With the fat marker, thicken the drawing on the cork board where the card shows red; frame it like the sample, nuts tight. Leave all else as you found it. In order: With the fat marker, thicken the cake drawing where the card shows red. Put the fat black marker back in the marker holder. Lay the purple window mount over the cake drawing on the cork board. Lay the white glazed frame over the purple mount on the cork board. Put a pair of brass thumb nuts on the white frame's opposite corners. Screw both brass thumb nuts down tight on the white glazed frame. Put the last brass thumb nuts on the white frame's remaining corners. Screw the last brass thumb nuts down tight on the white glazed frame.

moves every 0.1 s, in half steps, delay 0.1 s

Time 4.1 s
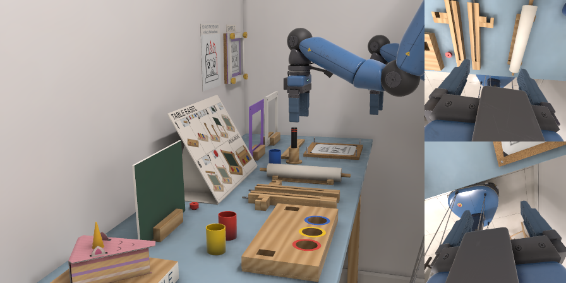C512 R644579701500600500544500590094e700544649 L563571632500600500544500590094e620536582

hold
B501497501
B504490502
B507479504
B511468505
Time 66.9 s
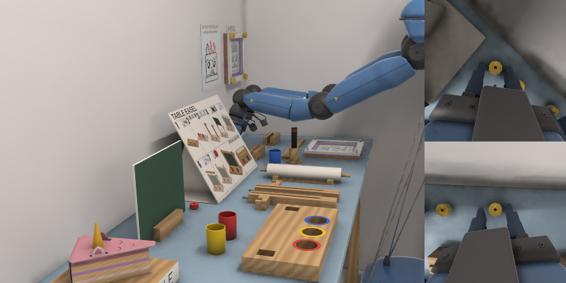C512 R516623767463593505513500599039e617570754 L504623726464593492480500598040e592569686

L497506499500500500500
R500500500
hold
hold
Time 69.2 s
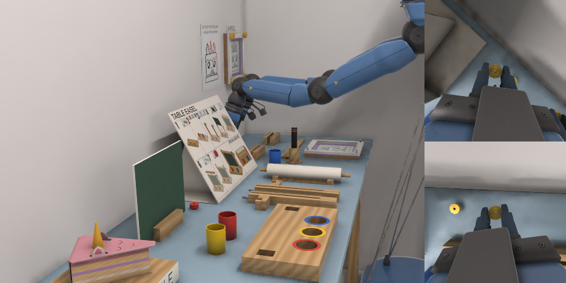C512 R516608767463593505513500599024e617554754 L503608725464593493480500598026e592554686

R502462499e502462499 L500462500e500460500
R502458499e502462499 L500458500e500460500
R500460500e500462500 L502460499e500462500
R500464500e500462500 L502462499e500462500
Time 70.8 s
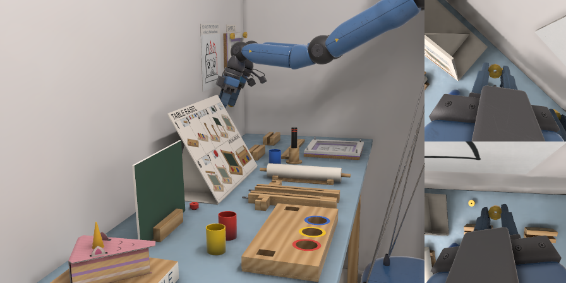C512 R516578767463593505513500599024e617521754 L503577726464593493480500598026e592521686

hold
R500498500
hold
hold
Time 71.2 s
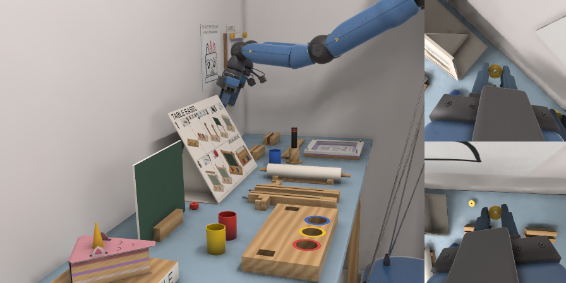C512 R516578767464593505513500599024e617521754 L503578726464593493480500598026e592521686

R512502501500496500500 L519498498499506498500
R530508503501488497500 L547502495498516496500
R549514505501480497500 L577504494497526495500
R563518507502474495500 L600506492498532492500
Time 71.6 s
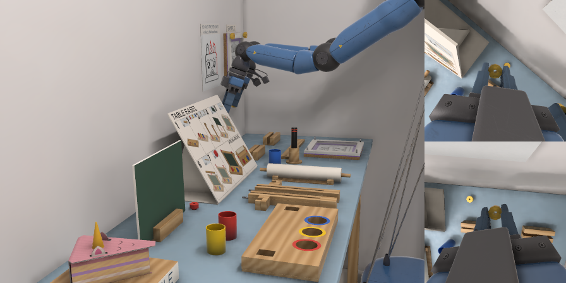C512 R521580768464593502504499600024e622529755 L513578725466594496492501600026e599533683

R573522509502470495500 L613508490498536492500
R580524510500468496500 L621510489498540492500
R585526510499466494500 L621512489498540492500
R586526512500464496500 L621514489499540494500
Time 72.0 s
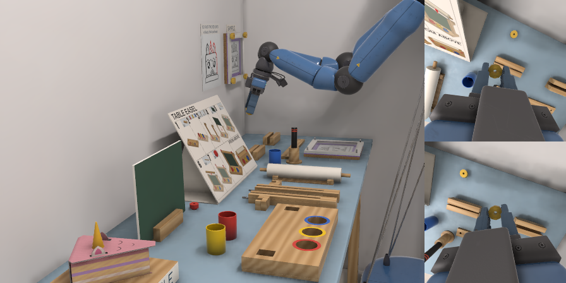C512 R539585770469595495480499598024e635543757 L538580722470595504521502598026e616550674

R583528511500464496500 L621516489499542494500
R583528511500464496500 L622518490499542494500
R585526510499464498500 L622518490502542495500
R585526510499464498500 L622522490503542496500
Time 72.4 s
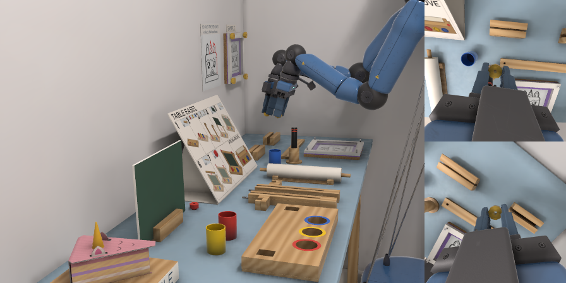C512 R558591773473595486453500588024e649553758 L565584720477596513551500586026e634561664

R586526512499464498500 L619524490504542498500
R583526511497466499500 L617526490504540498500
R583528511496466500500 L619530490504540500500
R585526510496464502500 L617534490504542500500
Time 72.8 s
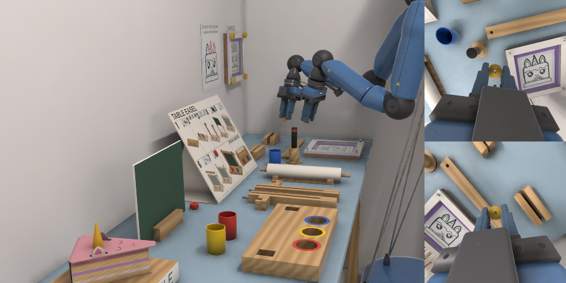C512 R577597775478595478431501573024e662559758 L592590717482596522575498566026e651566650

R585526510496464502500 L616536491505542502500
R583526511496464502500 L616540491506540504500
R579524511497466504500 L610544489506540504500
R571522508497470504500 L604544490506538504500
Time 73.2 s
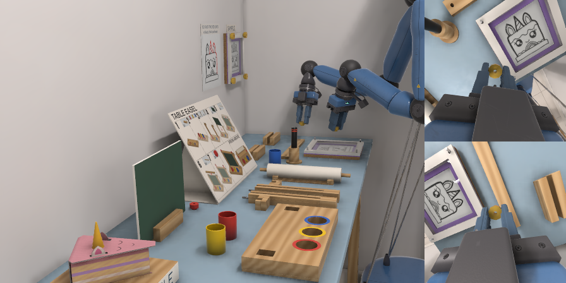C512 R595603778483594470414501551024e673563756 L617599715488594531592499540026e665566632

R557518508496476502500 L587540492506532504500
R543514506496482502500 L564532494505524502500
R524508504498490501500 L539522497504516500500
R510504502500496500500 L516510501
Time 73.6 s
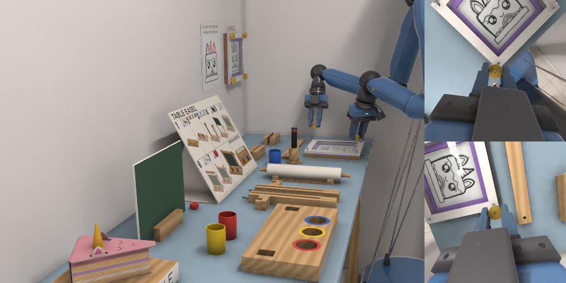C512 R605606779486593466408500539024e678564755 L631605714492593536597500523026e668563621

R503500501
hold
hold
hold
R495512489 L500514509
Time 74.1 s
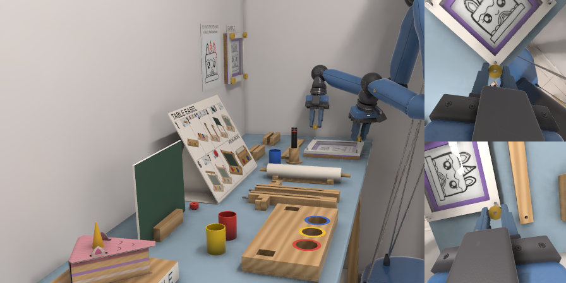C512 R605607779486593466408500538024e679565755 L632606714493593536598500521026e668563620

R492526479 L498530519
R495534485 L498536514
R497534495 L500534504
R499522498 L500522500
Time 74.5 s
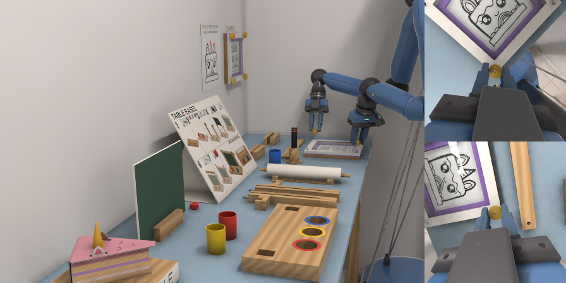C512 R604613776486593466408500538024e680565754 L632613717493593536598500521026e667564622

R502512499 L500512500
R502508499 L501508497
R500506500 L500508500
L498504501
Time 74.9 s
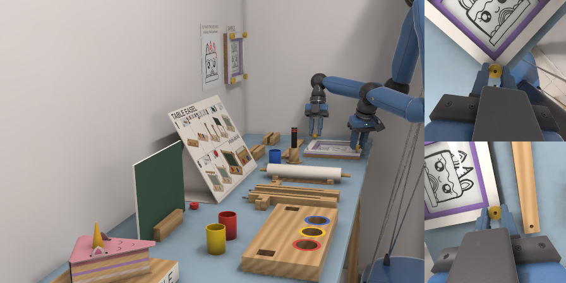C512 R604616776486593466408500538024e680565754 L632616716493593536598500521026e667563621

L500500500
hold
hold
hold
